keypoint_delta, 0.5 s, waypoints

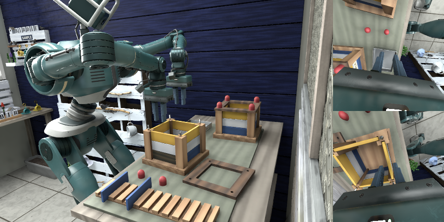R -42 282 917, 1 100 0, -81 1 58, 26. L 48 261 1091, 1 100 1, -81 0 59, 26. Base. Camera 451, -2 27 96, 100 6 0

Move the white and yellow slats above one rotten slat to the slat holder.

R498568500 B500500500
